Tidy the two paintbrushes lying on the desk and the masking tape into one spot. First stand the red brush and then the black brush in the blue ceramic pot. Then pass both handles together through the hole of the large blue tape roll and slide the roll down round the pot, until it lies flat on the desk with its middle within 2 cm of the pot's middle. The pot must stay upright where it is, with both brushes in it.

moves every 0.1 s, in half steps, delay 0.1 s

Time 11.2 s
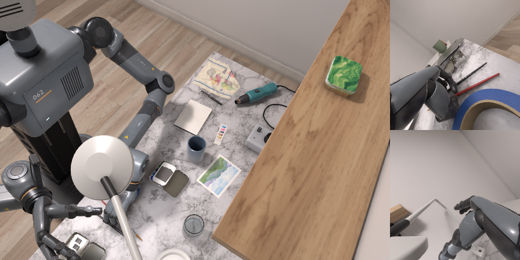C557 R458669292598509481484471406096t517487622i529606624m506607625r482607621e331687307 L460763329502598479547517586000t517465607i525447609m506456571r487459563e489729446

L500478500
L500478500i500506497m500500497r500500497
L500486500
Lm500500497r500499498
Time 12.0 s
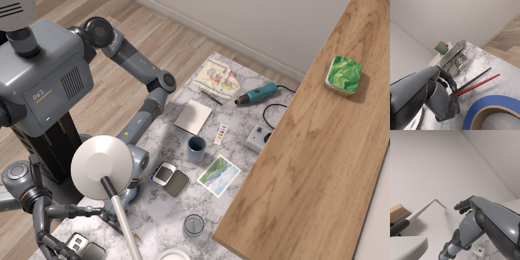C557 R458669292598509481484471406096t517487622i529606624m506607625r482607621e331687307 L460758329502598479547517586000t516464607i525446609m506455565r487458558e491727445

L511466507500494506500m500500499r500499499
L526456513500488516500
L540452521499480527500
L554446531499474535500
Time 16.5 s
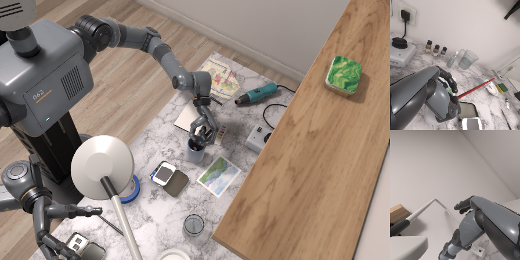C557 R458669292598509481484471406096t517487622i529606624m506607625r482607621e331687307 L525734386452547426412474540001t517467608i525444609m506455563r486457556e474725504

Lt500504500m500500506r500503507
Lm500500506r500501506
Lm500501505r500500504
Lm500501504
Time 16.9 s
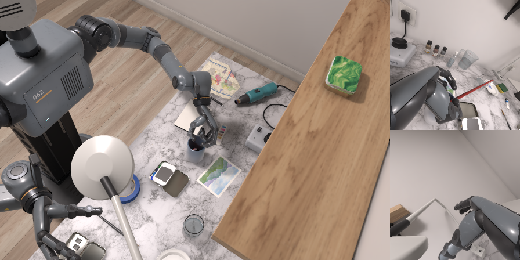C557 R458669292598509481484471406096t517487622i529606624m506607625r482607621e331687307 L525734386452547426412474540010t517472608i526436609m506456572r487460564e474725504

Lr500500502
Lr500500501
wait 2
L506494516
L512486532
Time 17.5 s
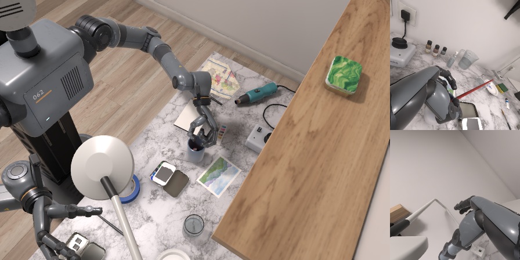C557 R458669292598509481484471406096t517487622i529606624m506607625r482607621e331687307 L525734386452547426412473540009t517472608i526436609m506457574r487460567e474725504

L507476543504508499500
L493468544509520496500
L464462528514536495500
L434462505519548492500
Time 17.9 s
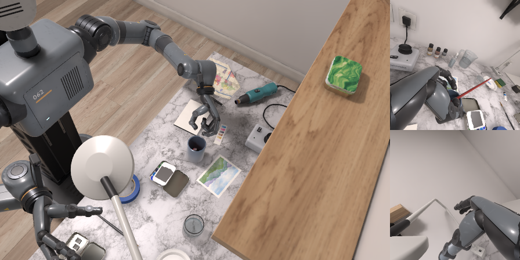C557 R459669292598509481484471406096t517487622i529606624m506607625r482607621e331687307 L524729395446552434416473548009t517472608i526436609m506457574r487460567e473720508

L417470486517554490500
L405480475513556489500
L404490464509556488500
L405500459505552487500
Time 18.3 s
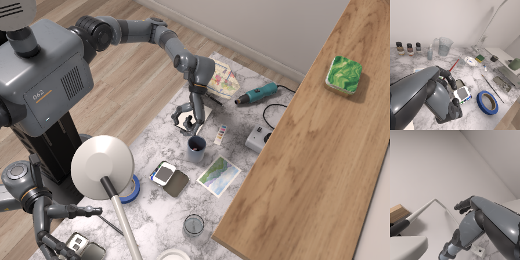C557 R458669292598509481484471406096t517487622i529606624m506607625r482607621e331687307 L505723393430562466439472574009t517472608i526436609m506457574r487460567e481714505

L410510449500548484500
L414518442495544480500
L419524437491540479500
L424530435489536479500
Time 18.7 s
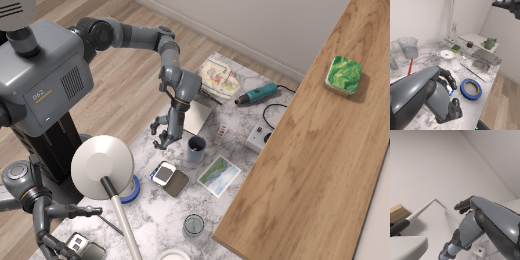C557 R458669292598509481484471406096t517487622i529606624m506607625r482607621e331687307 L485726382431572491466479592009t517472608i526436609m506457574r487460567e489716494

L429536432488534476500
L436538429485530471500
L439540426483528469500
L443540425484526467500
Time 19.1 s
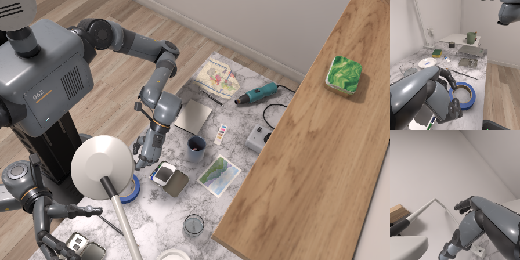C557 R459669292598509481484471406096t517487622i529606624m506607625r482607621e331687307 L470735367446584500489493599009t517472608i526436609m506457574r487460567e493721479

L450544423482526464500
L454546422481524464500
L457548420479524461500
L459548419480522458500
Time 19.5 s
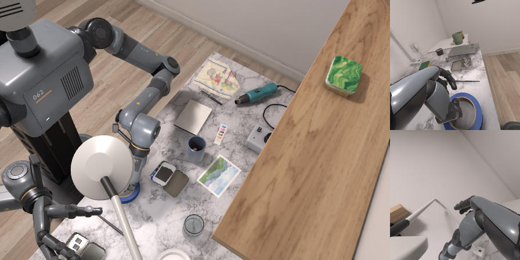C557 R459669292598509481484471406096t517487622i529606624m506607625r482607621e331687307 L460745350470595498510506599009t517472608i526436609m506457574r487460567e494725463

L465544422482520458500
L471542428484518461500
L478536441486514465500
L484530452487512470500
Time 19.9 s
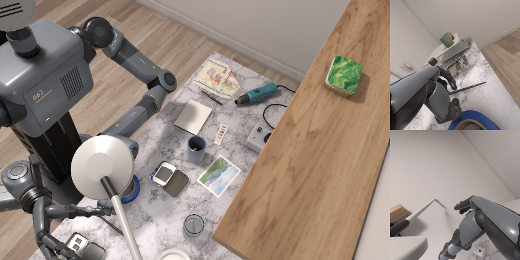C557 R458669292598509481484471406096t517487622i529606624m506607625r482607621e331687307 L453755333500599489529511595009t517472608i526436609m506457574r487460567e491727446

L490520466491508479500
L495512478495504488500
L499506489
L499502496498500499500
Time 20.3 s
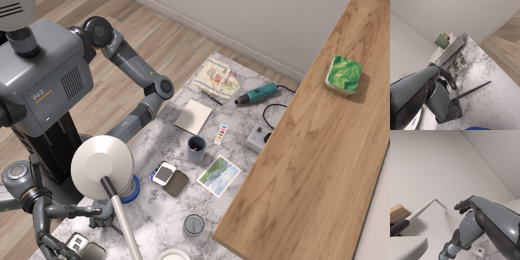C557 R458669292598509481484471406096t517487622i529606624m506607625r482607621e331687307 L451759326513598483536511593009t517472608i526436609m506457574r487460567e489727439

L500502500498500499500
hold
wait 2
L500502500
L500506500
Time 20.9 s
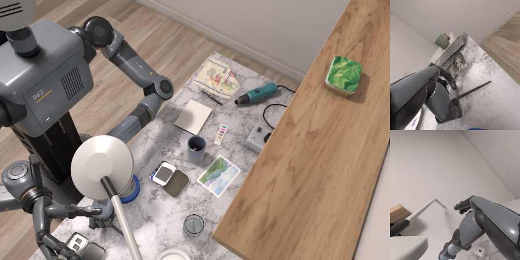C557 R458669292598509481484471406096t517487622i529606624m506607625r482607621e331687307 L451759326513598482536512593009t517472608i526436609m506457574r487460567e488727439

L500510500
L501510498
L501510498
L500510500
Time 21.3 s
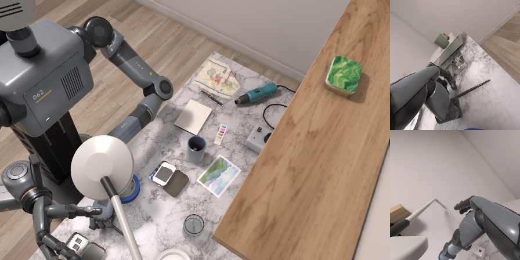C557 R458669292598509481484471406096t517487622i529606624m506607625r482607621e331687307 L451761326513598482536512593009t517472608i526436609m506457574r487460567e488728439

L500510500
L500510500
L500510500
L502512501
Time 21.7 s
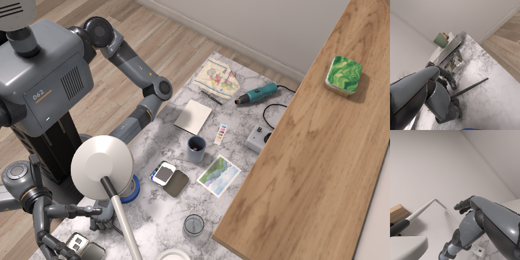C557 R458669292598509481484471406096t517487622i529606624m506607625r482607621e331687307 L451764326513598482536512593009t517472608i526436609m506457574r487460567e487729439

L502512501
L500500500
L500498500
hold
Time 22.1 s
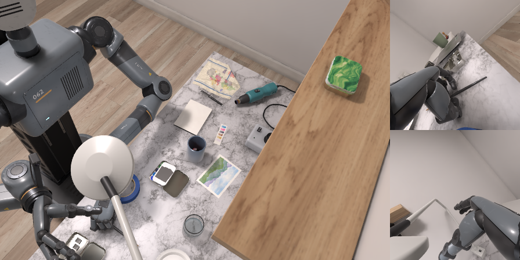C557 R458669293598509481484471406096t517487622i529606624m506607625r482607621e331687307 L451764326513598482536512593009t517471607i526436609m506457574r487460567e487729440

hold
hold
hold
Lt500498500i500503500
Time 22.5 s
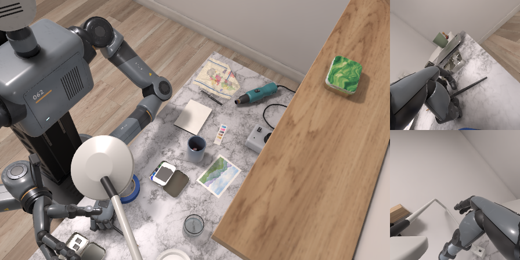C557 R458669292598509481484471406096t517487622i529606624m506607625r482607621e331687307 L451764326513598482536512593009t517472608i526436609m506457574r487460567e487729440

Lt500495500i499505500
Li500505500
Li500505500
Lt500498500i500505500
Lt500498500i500505500
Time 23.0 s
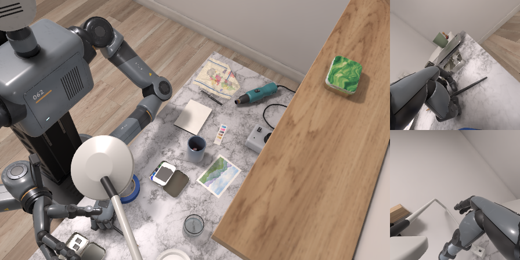C557 R458669292598509481484471406096t517487622i529606624m506607625r482607621e331687307 L451764326513598482536512593002t517467608i525441609m506457574r487460567e487729440

Lt500497500i500505500
Lt500496500i500505500
Lt500496500
Lt500500499i500502499
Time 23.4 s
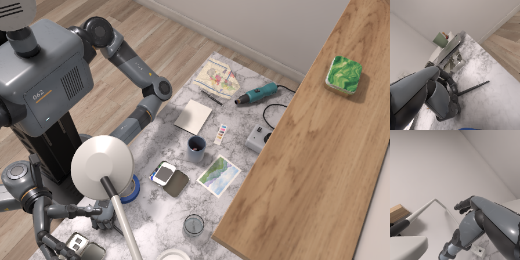C557 R458669292598509481484471406096t517487622i529606624m506607625r482607621e331687307 L451764326513598482536512593000t517464608i524447610m506457574r487460567e487729440

Lt501497498i500504497m500500499r500500499
Lt501495496i499506495m500500497r500500497
Lt501494497
L499496502m500500497r500500497
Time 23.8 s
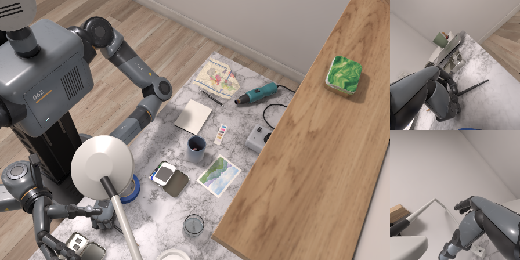C557 R458669292598509481484471406096t517487622i529606624m506607625r482607621e331687307 L451764326513598482536512593000t517465608i524448610m506457573r487460565e487729440

L499492502m500500497r500500497
L500486500m500500497r500500497
L500480500m500500497r500500497
L500476500
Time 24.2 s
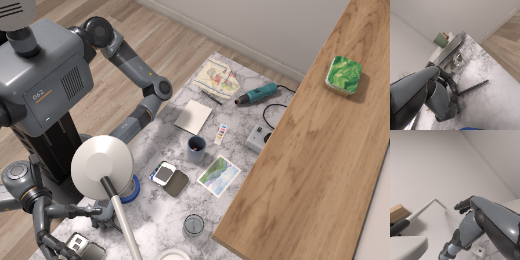C557 R458669292598509481484471406096t517487622i529606624m506607625r482607621e331687307 L451763326513598482536512593000t517465608i524448609m506456569r487460561e487729439

L500478500m500500497r500499497
L500486500
hold
Lm500499498r500499499
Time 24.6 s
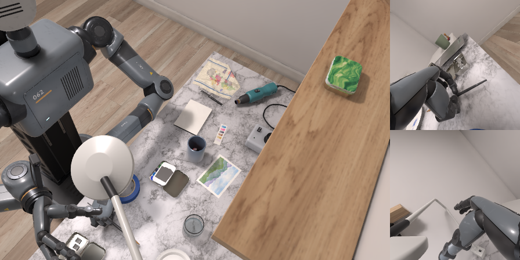C557 R458669292598509481484471406096t517487622i529606624m506607625r482607621e331687307 L452758326513598482536512593000t517465608i524448609m506456566r487459558e488727439

hold
hold
L503482505501498502500
L509464513502496507500
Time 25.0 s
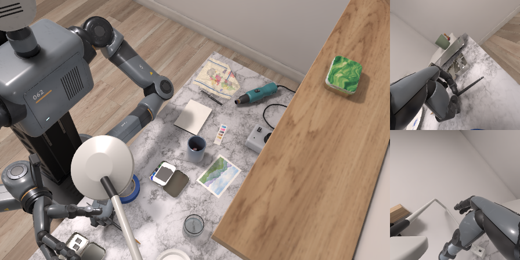C557 R458669292598509481484471406096t517487622i529606624m506607625r482607621e331687307 L451758326513598482536512593000t517465608i524448609m506455564r487458557e488727439

L522456526508494517500
L532454542511490528500
L542448554514484535500
L550442563517480538500
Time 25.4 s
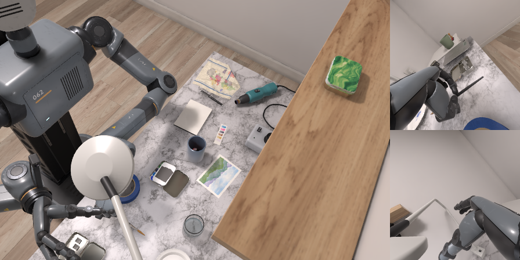C557 R458669292598509481484471406096t517487622i529606624m506607625r482607621e331687307 L455749332501599488529511595000t517465608i524448609m506455564r487458557e492724443

L551438567516478535500
L548434569514478533500
L548434569514476533500
L550436569515474531500
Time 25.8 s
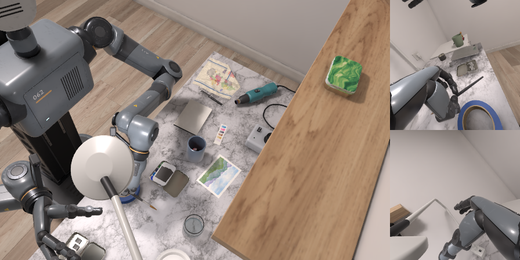C557 R459669292598509481484471406096t517487622i529606624m506607625r482607621e331687307 L465736346476597496510507599000t517465608i524448609m506455564r487458557e496721456

L553436568511472530500
L554438568508470531500
L558440569508468531500
L561440566506466531500
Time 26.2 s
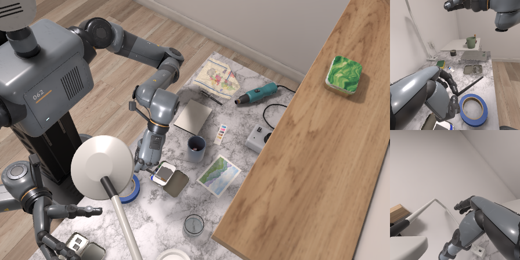C557 R458669292598509481484471406096t517487622i529606624m506607625r482607621e331687307 L476721361455589495488499599000t517465608i524448609m506455564r487458557e497718470

L568442565504462532500
L572448563502458533500
L577454560498454532500
L584460557495452534500
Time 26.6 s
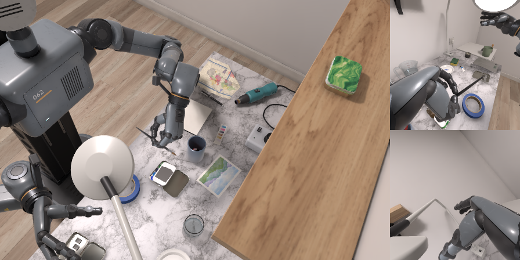C557 R458669292598509481484471406096t517487622i529606624m506607625r482607621e331687307 L490708375438576482461491592000t517465608i524448609m506455564r487458557e494716484

L586468552493450535500
L589474548490446537500
L585484537489448534500
L578494527488450530500
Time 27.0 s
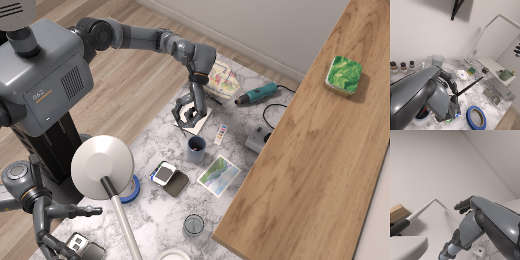C557 R459669292598509481485471406096t517487622i529606624m506607625r482607621e331687307 L509700386433556451432481571000t517465608i524448609m506455564r487458557e487717495

L566504515487456526500t503493497r500499499
L550510505489466520500
L529516493493478513500
L510520484497490505500
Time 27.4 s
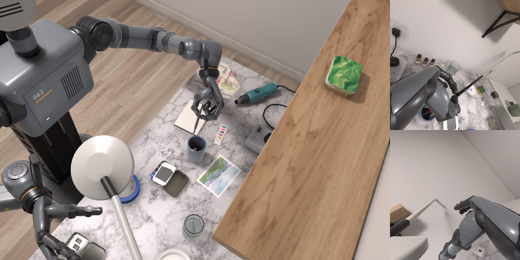C557 R458669292598509481484471406096t517487622i529606624m506607625r482607621e331687307 L524700389444538427417471548000t517465608i524448609m506455564r486457556e482720499

L502516486499496502500
hold
hold
hold
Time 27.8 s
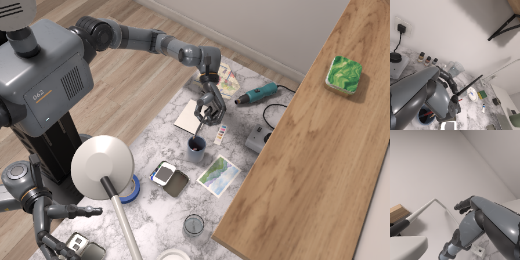C557 R458669292598509481484471406096t517487622i529606624m506607625r482607621e331687307 L526702386446536423416469544000t517465608i524448609m506455564r486457556e482722498

L500508500502500494500
L499514498502502486500
L497524497503504480500
L497534495504504476500
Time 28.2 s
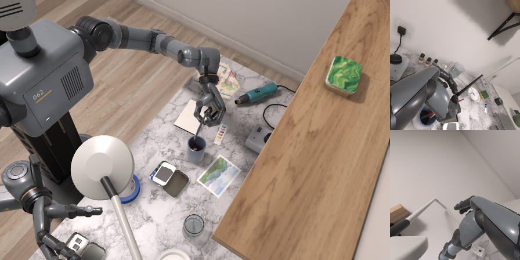C557 R459669292598509481484471406096t517487622i529606624m506607625r482607621e331687307 L526704386448539424415473545000t517465608i524448609m506455564r486457556e481722499

L497546495507502481500
L497554495509500488500
L495556495508500492500
L495558495508500494500
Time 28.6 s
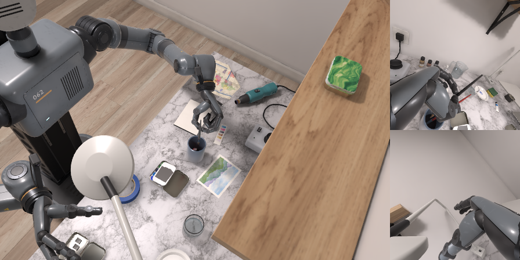C557 R458669292598509481484471406096t517487622i529606624m506607625r482607621e331687307 L525714385453550427412483545000t517465608i524448609m506455564r486457556e478724500

L498556493508500494500
L498552493510500494500
L497542497507498496500
L497530497505498497500t501495497i500504498
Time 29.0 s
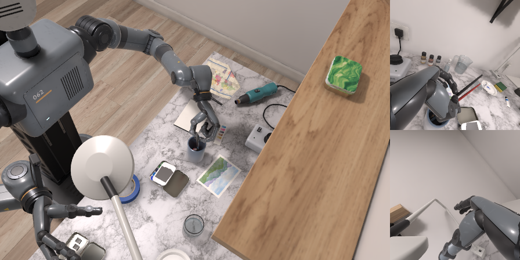C557 R459669292598509481484471406096t517487622i529606624m506607625r482607621e331687307 L525727384455557431412484545000t517465608i524448609m506455564r486457556e476726500

L498516499t500498499i500501499
L500504500501500498500t500501500i500499500
Lt500502500i500498500
Lt500503500i500498500
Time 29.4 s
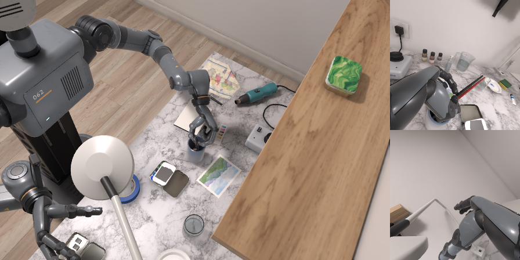C557 R458669292598509481484471406096t517487622i529606624m506607625r482607621e331687307 L524731384456559432411485544000t517465608i524448609m506455564r486457556e475727501

Lt500506500i501492500m500501504r500502504
Lt500508501i501489500m500500506r500503506
Lt500504500m500500506r500502507
Lm500500506r500501506
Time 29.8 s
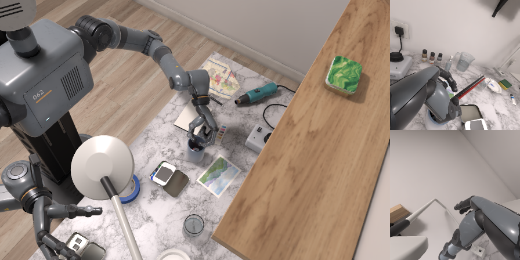C557 R458669292598509481484471406096t517487622i529606624m506607625r482607621e331687307 L524731384456559432411485544006t517471608i525440609m506456567r487459560e475727501

Lm500500505r500500504
hold
Lr500500501
Lm500500501r500500501
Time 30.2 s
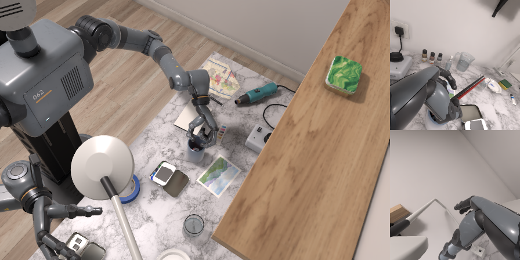C557 R458669292598509481484471406096t517487622i529606624m506607625r482607621e331687307 L524731384456559432411485544010t517472608i526435609m506456575r487460566e475727501

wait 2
L509492515
L515484531500502500500
L508480541501512498500
L493480542500526494500
